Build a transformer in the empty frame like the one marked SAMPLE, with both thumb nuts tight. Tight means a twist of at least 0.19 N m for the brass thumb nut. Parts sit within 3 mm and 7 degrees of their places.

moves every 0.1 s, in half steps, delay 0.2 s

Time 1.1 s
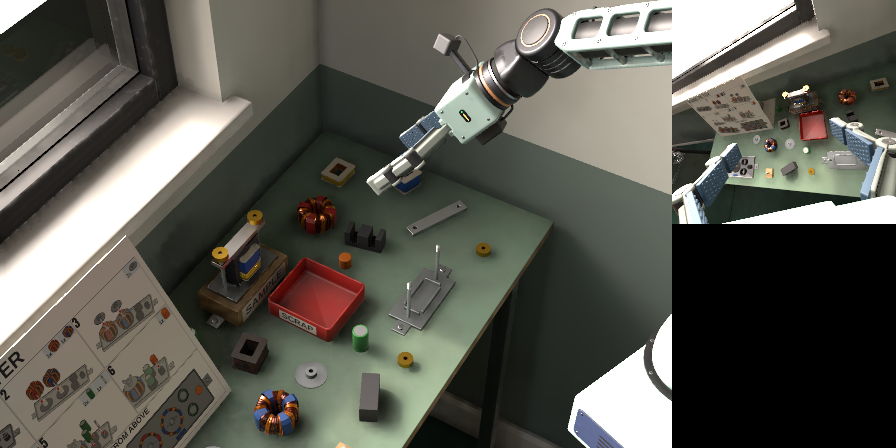C546 R510752519430571502533530590138e615664461

hold
R499506506500500497500
R500518513502500493460
R498540530504498489460
R497562545505498484460
R494582561505498481460
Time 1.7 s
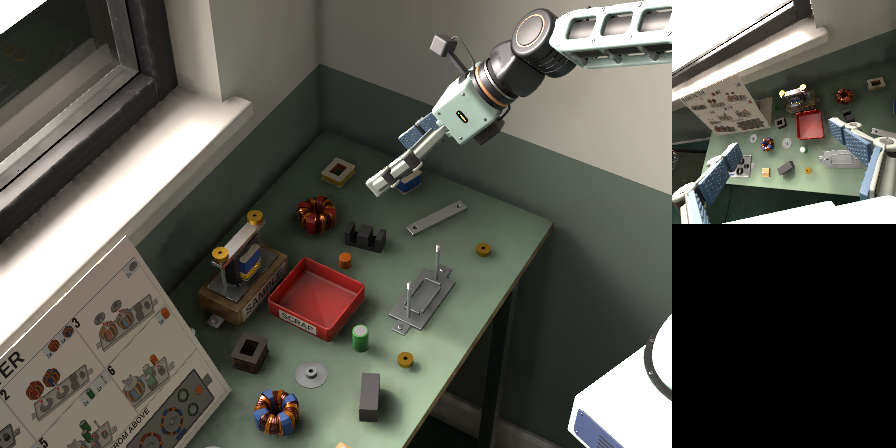C546 R510754520432573503534528590136e613664462

R495594568507498479460
R495600572507498479460
R496598569508498481460
R496600569508500481470
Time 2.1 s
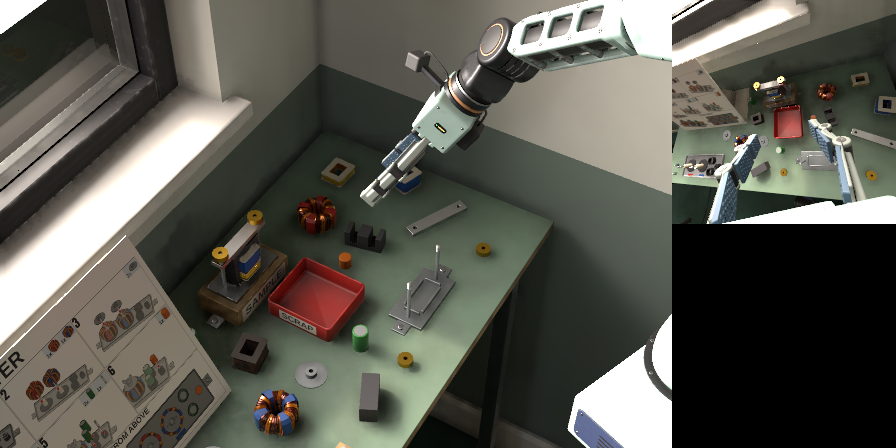C546 R509774535444583504535519592077e595666472

R496600569508500481500
R495598565508498481500
R494592561506498482500
R494580551506500485500
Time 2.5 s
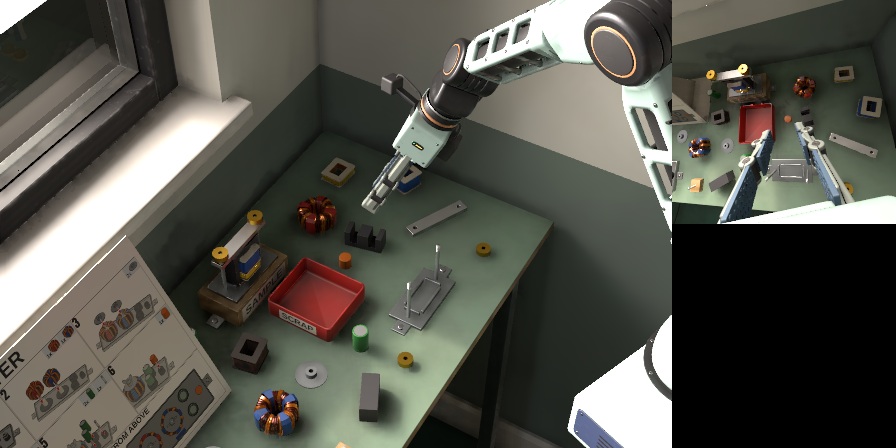C546 R508796550457590508536509593040e575675486

R494564538507500489500
R496546524507500492500
R495530514503500495500
R498514507502500496500
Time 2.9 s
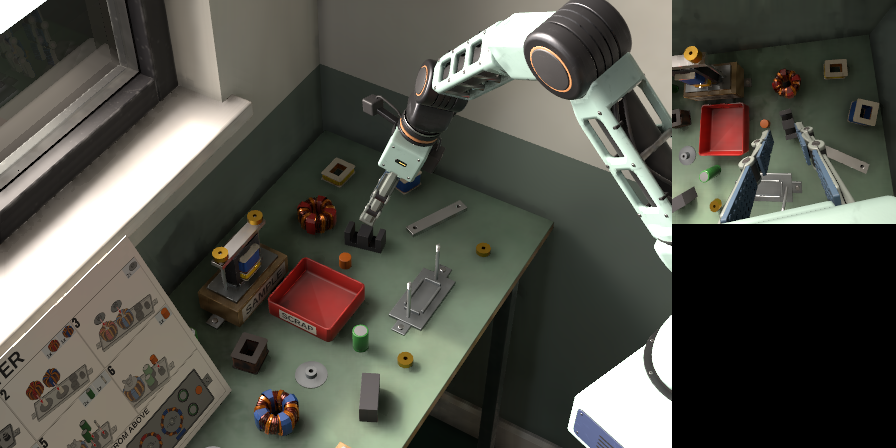C546 R507813560467594511535502594040e561687495

hold
R500500500
hold
hold
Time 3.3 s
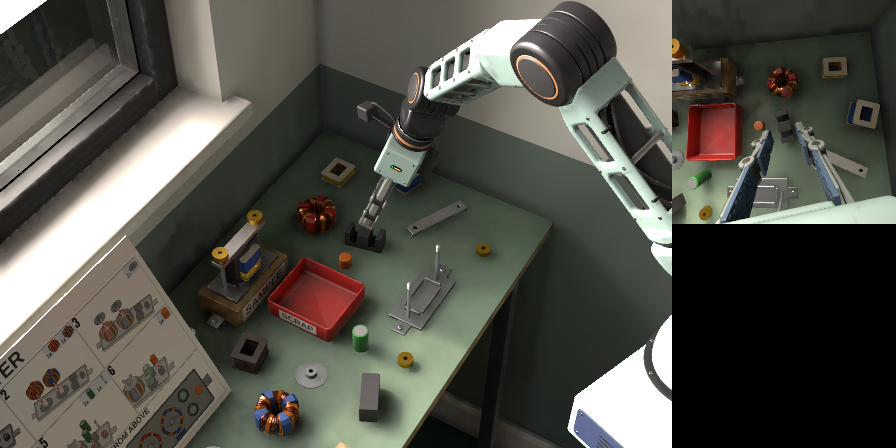C546 R506816562469594512535500594040e558690496

hold
R499506498
R497516500
R494530502
R491540505501498502500
R490542503
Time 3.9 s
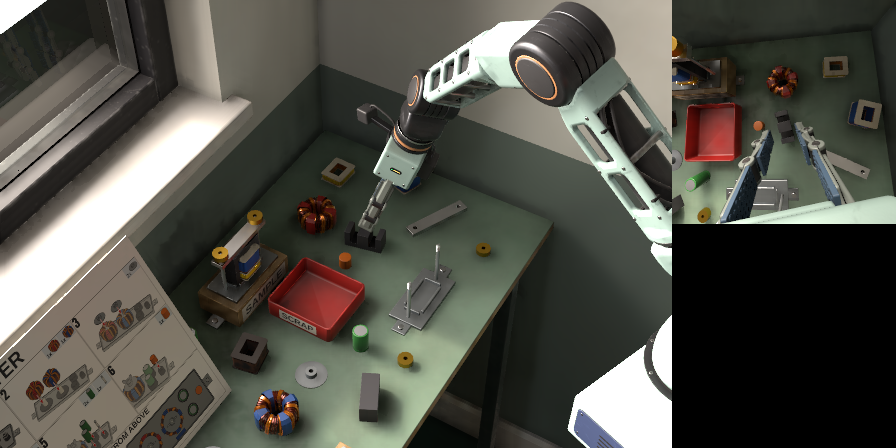C546 R506817561469594512535500594040e557691497

R492538503
R494530502
R498526501
R498516501
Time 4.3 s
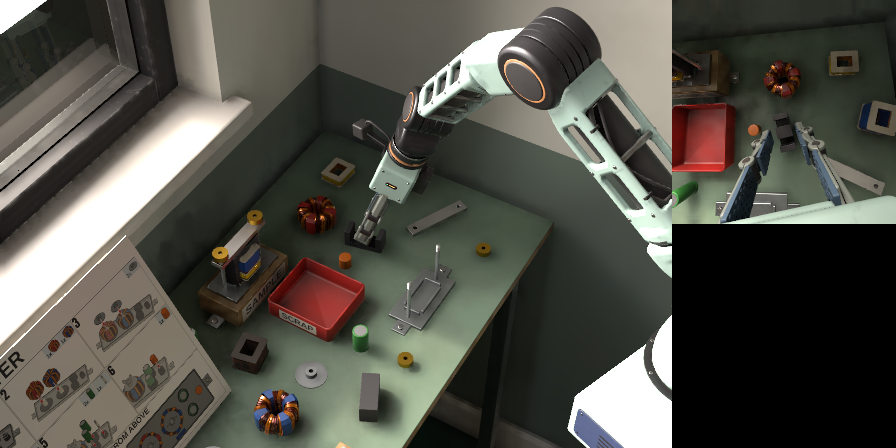C546 R504825562469594512534499594040e555696501

R497510500
hold
R500502500
hold
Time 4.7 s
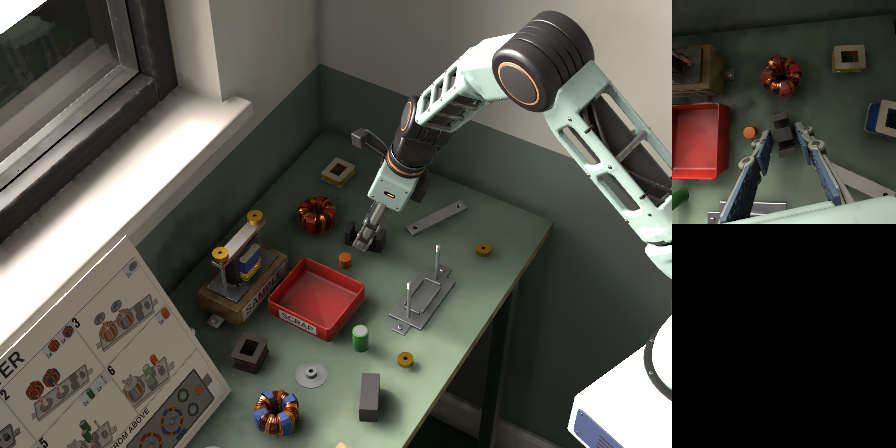C546 R504830562469594512534499594040e554698503

hold
R500500500500500500477
hold
hold
hold
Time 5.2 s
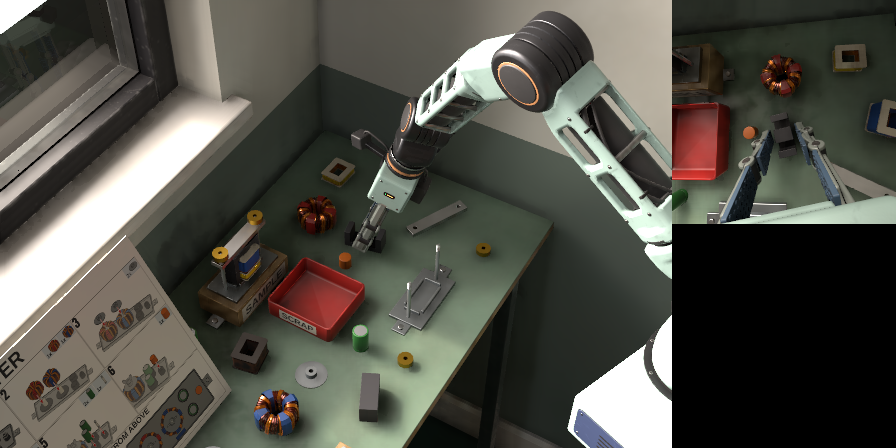C546 R504830562469594512534499594040e554699504

hold
hold
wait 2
R500486500
R502470499500496500500
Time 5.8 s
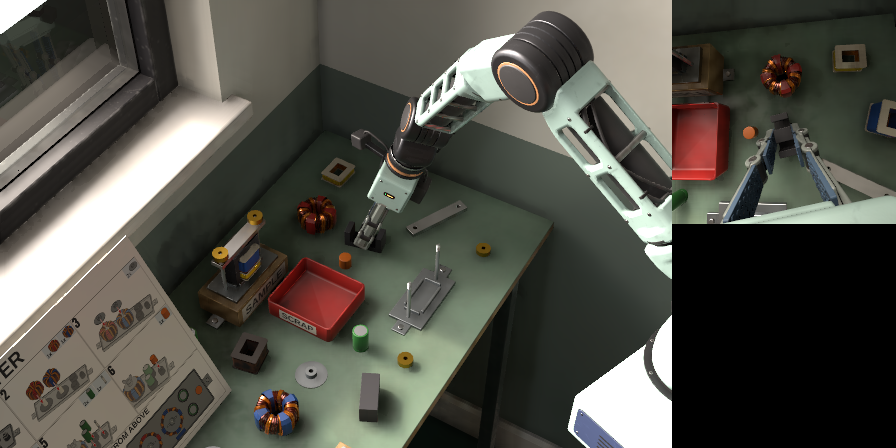C546 R504830562469594512534499594026e554699504

R509446488500480500500
R516428475500462500500
R526420462500448500500
R534428453500440500500
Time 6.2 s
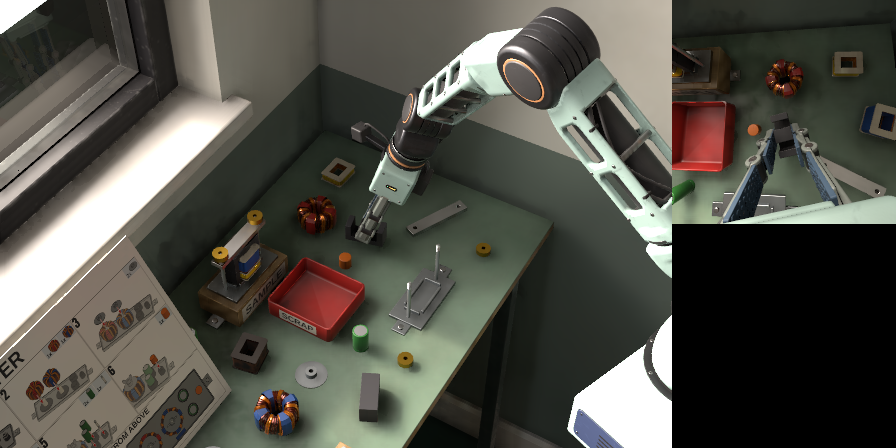C546 R504824561468594510528499596026e556695502

R538438448499438498500
R539444446499436498500
R538456445497436500500
R539466446497436500500
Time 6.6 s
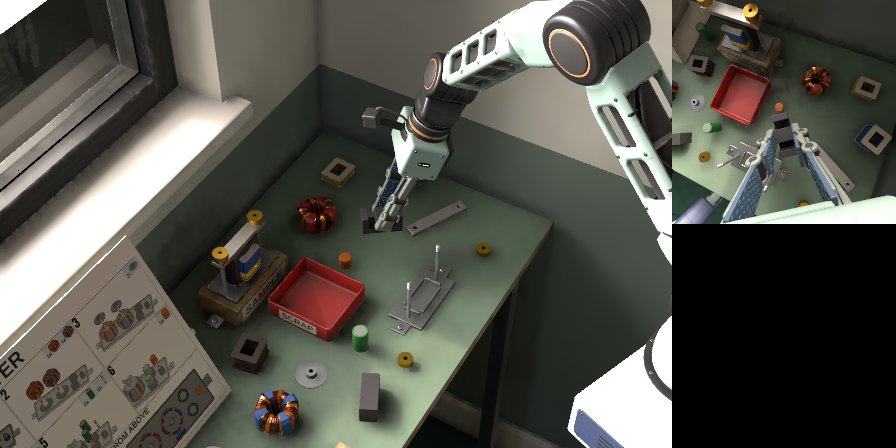C546 R511808552467594497486498599026e568684498

R538484448499438498500
R536500452500440500500
R531522458498448501500
R524542469497456500500
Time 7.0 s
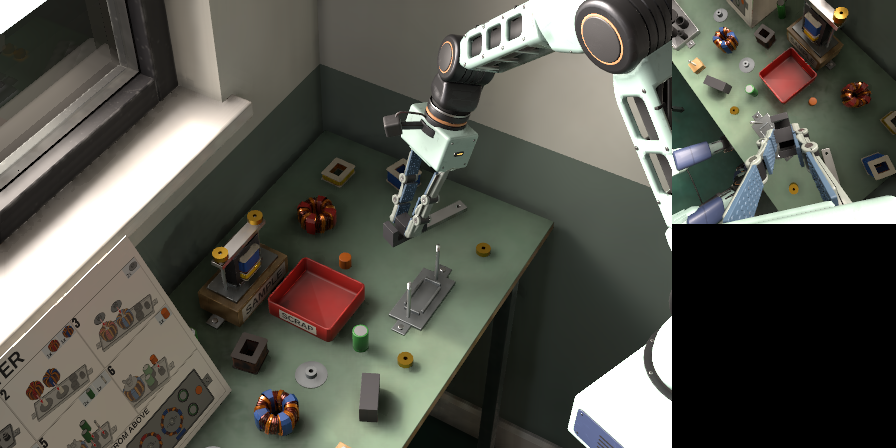C546 R519801541472594483447499584026e575679496

R515568481499468498500
R505580491500480500500
R503574498
R503560500500498500500
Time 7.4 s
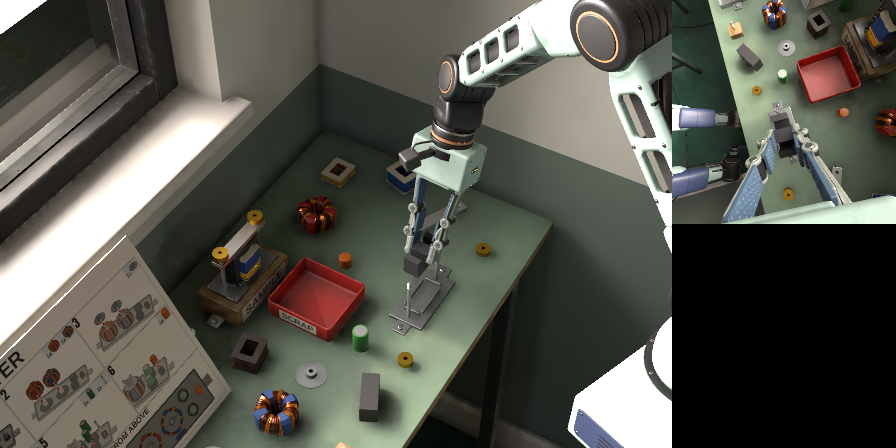C546 R525811533481594473418500557026e573682500

R501540502
R500522500
R500510500
hold
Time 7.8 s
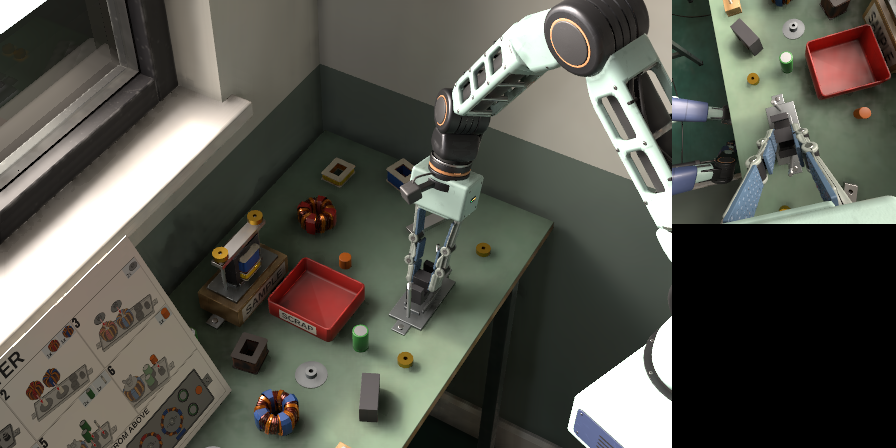C546 R525825533482594472416500554026e568689507

hold
hold
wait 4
R500502497
R500504497
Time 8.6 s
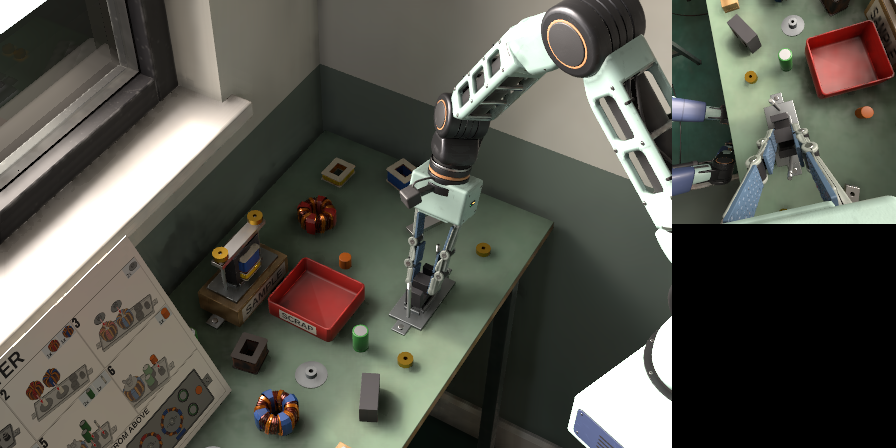C546 R525826533482594472416500554026e568690508

R500506500
R501506502
R500506500e493504498
R500506500
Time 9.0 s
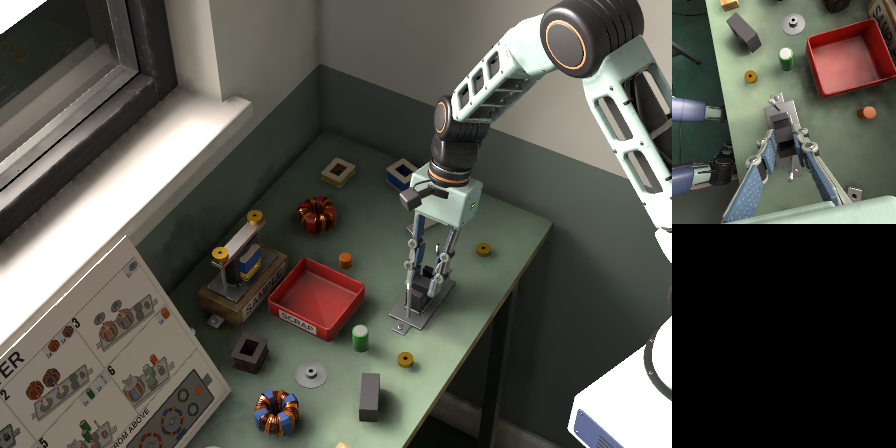C546 R525827532482594472416500554026e568691508

R500506500
R500504500
R500504500
R500504500
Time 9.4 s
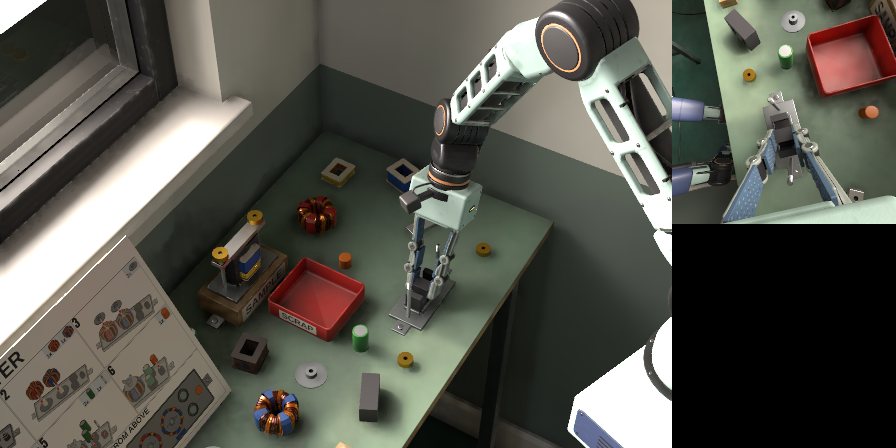C546 R525829532482594472416500554026e567692508

hold
hold
R500500500500502500515
R500500500500502500509
R500500500500500500500
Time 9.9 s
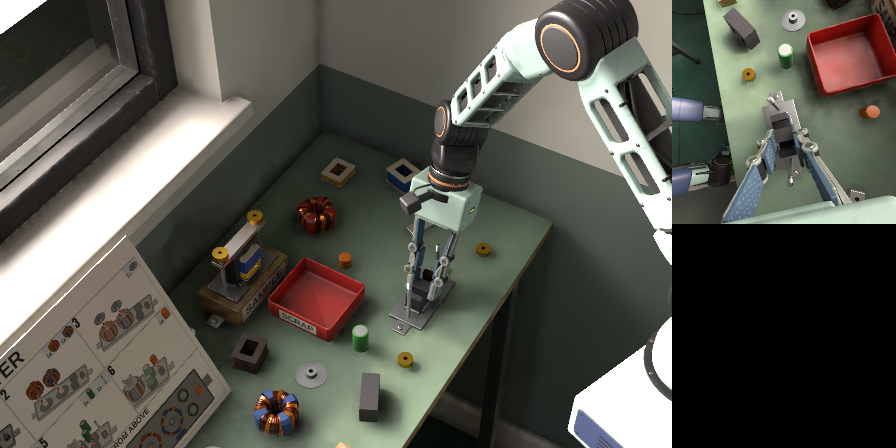C546 R525829532482594472416500554026e566692509

hold
R500494500
R500482500
R500458500500498500500
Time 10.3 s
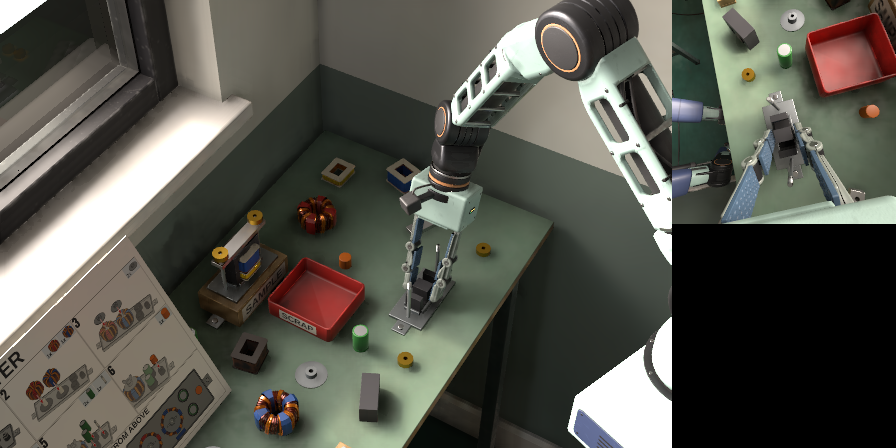C546 R525829532482594473416500554036e566692509

R500432503502494499500
R495416516506484495500
R486416534512470493500
R477426558518458491527
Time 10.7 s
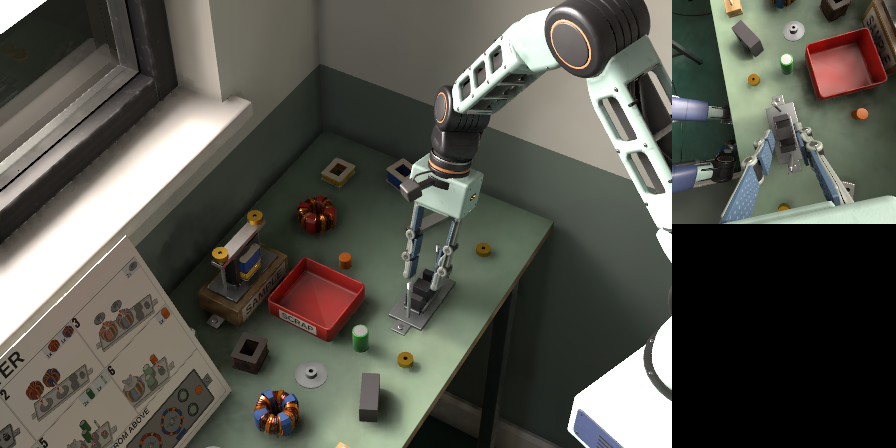C546 R525820533482595473415499553036e569687504

R469440580524448492500
R465464591525444493500
R461478596526442495500
R458490599527442499500
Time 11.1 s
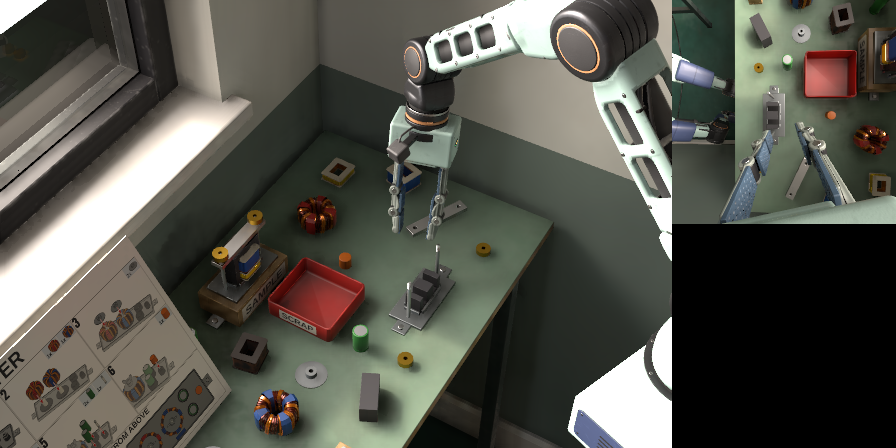C546 R521803545494598483403499525047e568685499

R458502602528442503500
R458514602528442506500
R456522603527442509500
R453532603527442515500
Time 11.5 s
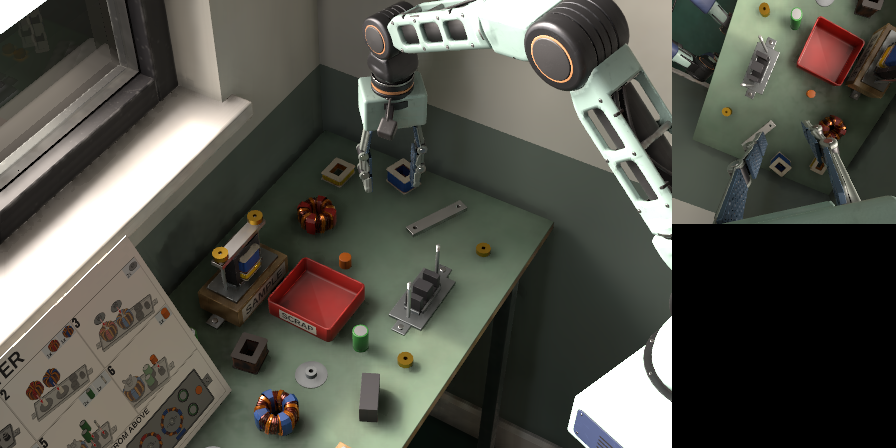C546 R512800566500600502402500481063e562692504

R454544600525444516500
R456556593524448517500
R459566578519452518500
R469564557514462515500
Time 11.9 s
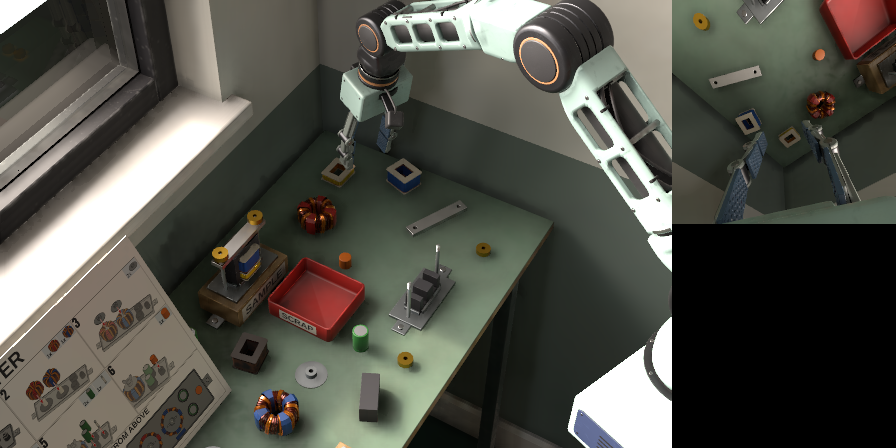C546 R502807588488598518419500441063e561701515

R477560538510474513500
R483550521507484509500
R490534510505490506500
R495518504
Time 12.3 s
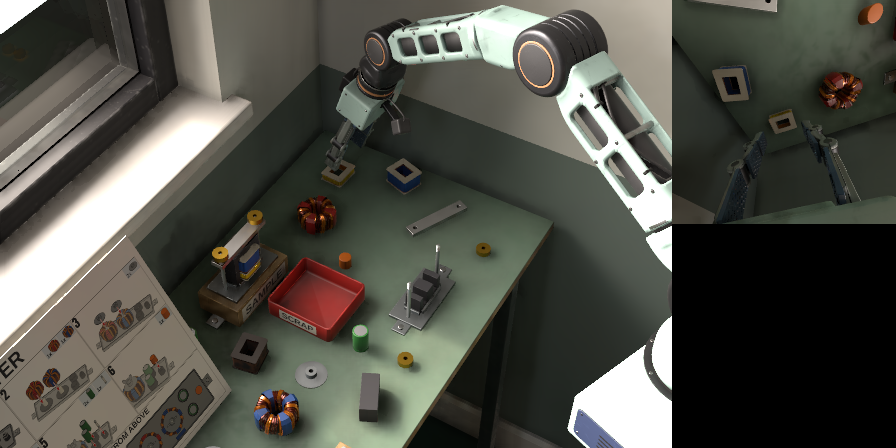C546 R495820602473594522439501421063e564714527

R498508501
hold
hold
hold
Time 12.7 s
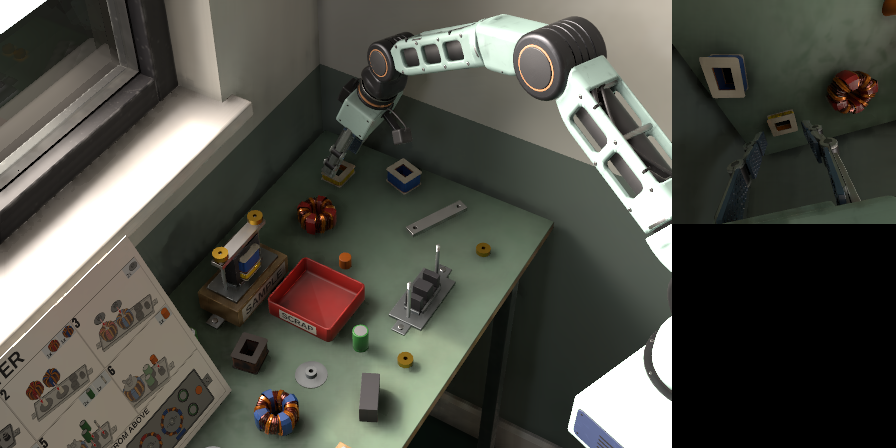C546 R494825603469593522443501418063e565717529

hold
R500510500
R498520501
R497528502
R495528504
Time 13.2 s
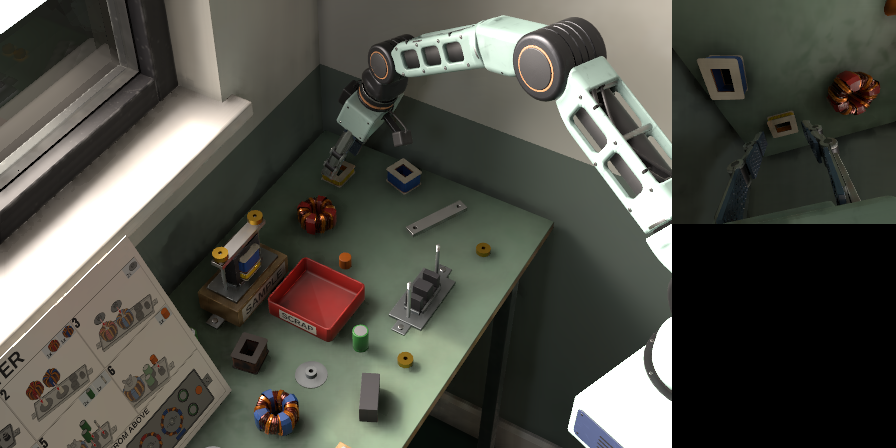C546 R494826603469593522443501418063e565718529

R497522502
R497514502
hold
hold
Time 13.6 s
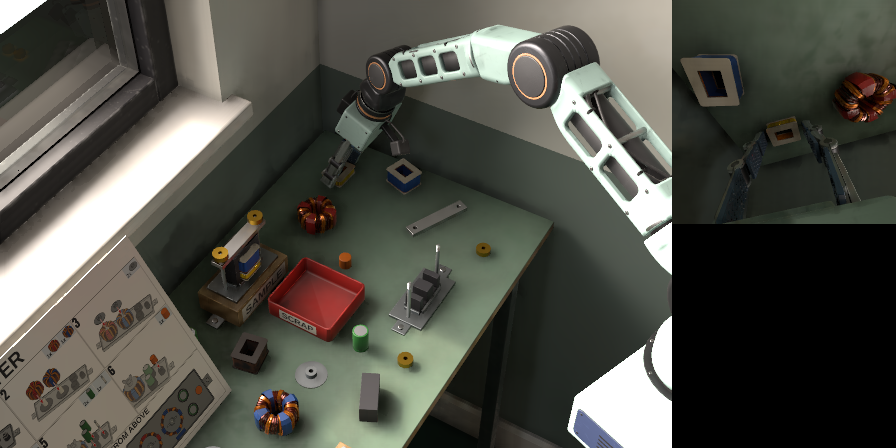C546 R493831604469593522443501418063e564722531

hold
R500500500500500500477
hold
hold
hold
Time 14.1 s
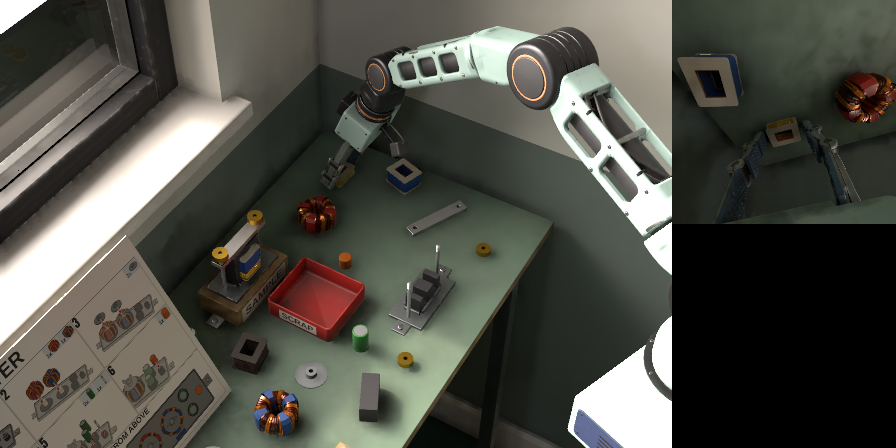C546 R493832604469592522443501418060e563723531

hold
hold
R500488500
R500470497498502501500
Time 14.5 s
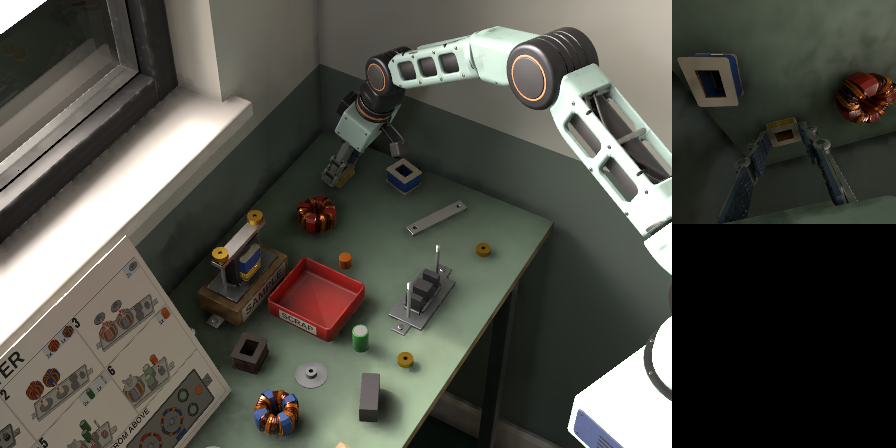C546 R493832604469593522443501418049e563723531

R505442486500512500500
R510424474499522498500
R519416450499534498500
R529418429499544498500
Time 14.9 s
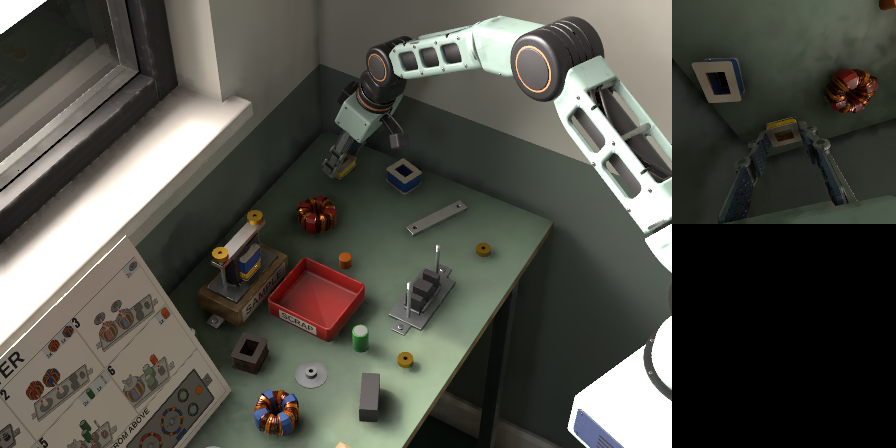C546 R493823602470592524438500422049e564717528

R535428415500550497500
R540440405500554497500
R542452398499556498500
R544462394499556498500
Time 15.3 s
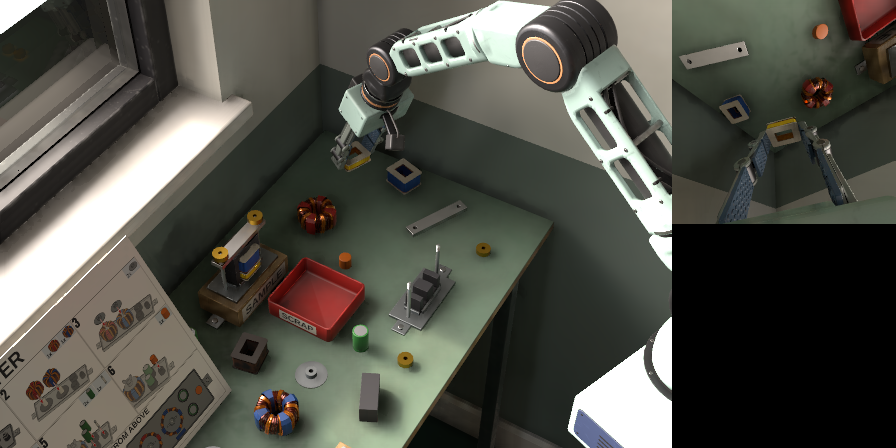C546 R499808588478592531418500442049e561697510

R546472393499558496500
R546480390499558496500
R545492392500558497500
R544504394500560497500
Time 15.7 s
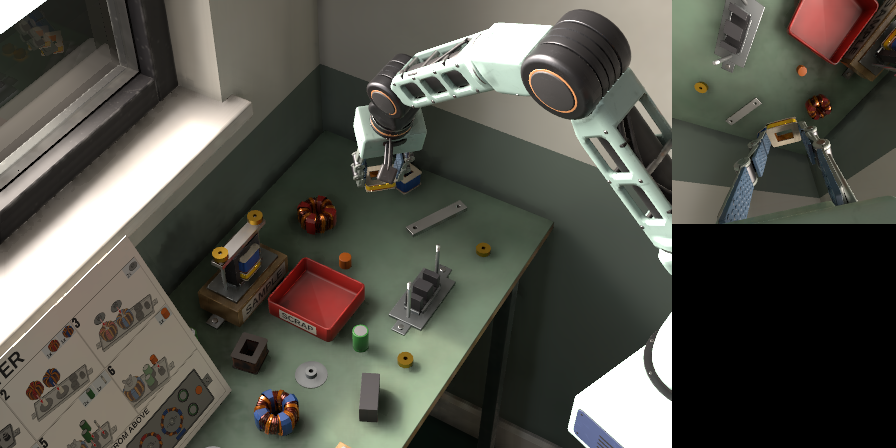C546 R510799562494593538401499487049e558684484

R543520396499560498500
R542538401499556498500
R534556423500548497500
R522568447500538497500
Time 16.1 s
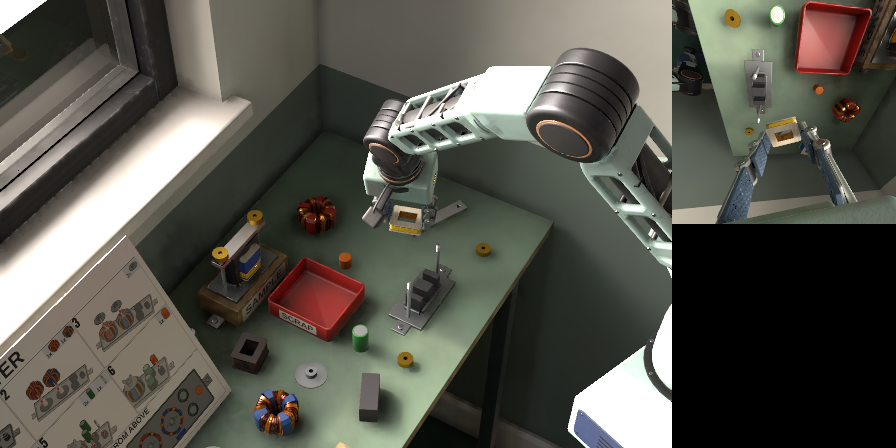C546 R519802539511593536405499531049e557682464

R513570472499524498500
R505560491498512501500
R502542499
R499526498
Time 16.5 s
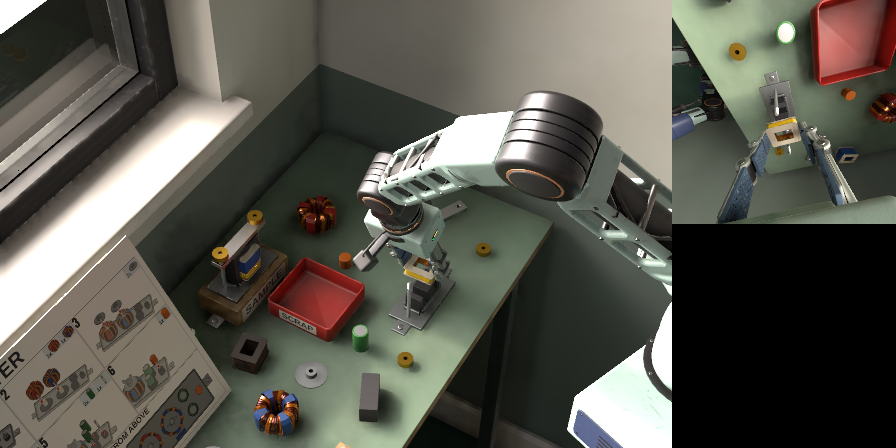C546 R523816529520592532415500553049e548689456

R500510500
hold
hold
hold
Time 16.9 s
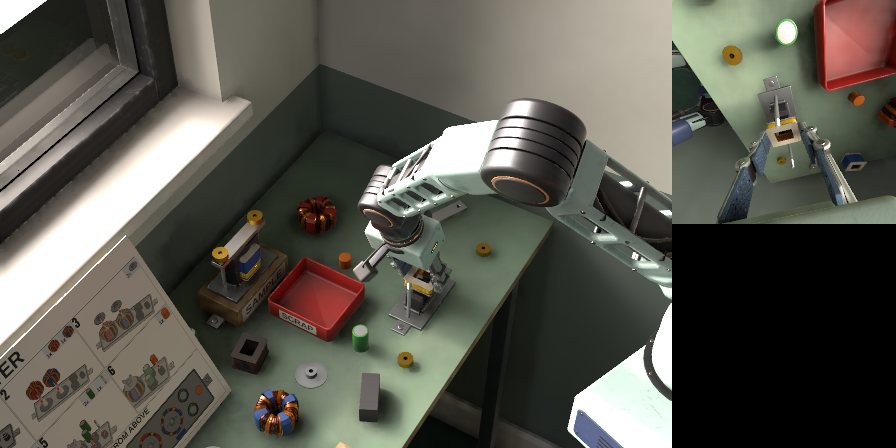C546 R523821529520593532415500553049e545692458

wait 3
R499500498
R499502498500502500500
R500506500
R500508500
R500508500
